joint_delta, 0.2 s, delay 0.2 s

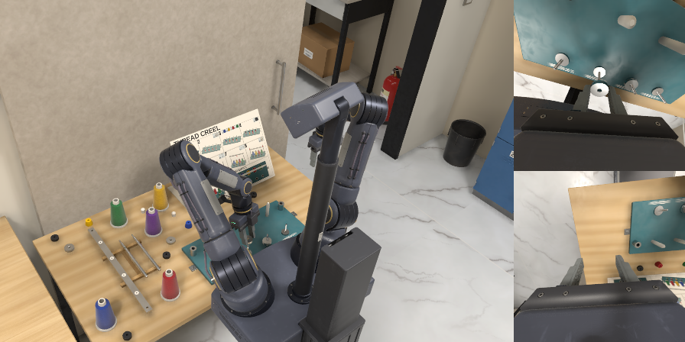R joints 4 9 -28 106 -16 57 -23, 351 -423 221, 0 0 -100, 0 100 0, 60. L joints -15 51 27 116 -37 45 -92, 276 -30 95, -24 -6 -97, 26 -96 0, 32. Torso joints 575. Base. Camera -654 777 1436, 58 -51 -64, -62 -78 7

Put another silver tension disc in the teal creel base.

L502512488508486476504487 B500500500
